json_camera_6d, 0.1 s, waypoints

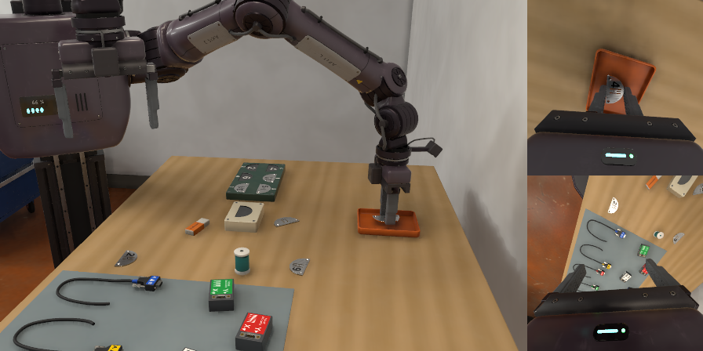R -223 -76 724, 1 93 36, 93 -14 34, 110. L 265 84 1051, 1 93 37, 4 37 -93, 31. Base. Camera 487, -2 -93 -36
{"right": {"position": [-0.223, -0.076, 0.724], "rotation": [-0.365, -0.334, 0.869, 0.931, -0.144, 0.336], "gripper": 0.110}, "left": {"position": [0.265, 0.084, 1.051], "rotation": [0.999, -0.025, 0.029, 0.036, 0.366, -0.930], "gripper": 0.031}, "base": [0.000, 0.000, 0.000]}

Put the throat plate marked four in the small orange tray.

{"right": {"position": [-0.223, -0.076, 0.724], "rotation": [-0.365, -0.333, 0.869, 0.931, -0.145, 0.335], "gripper": 0.110}, "left": {"position": [0.266, 0.093, 1.054], "rotation": [0.999, -0.033, 0.039, 0.048, 0.367, -0.929], "gripper": 0.026}, "base": [0.000, 0.001, 0.000]}
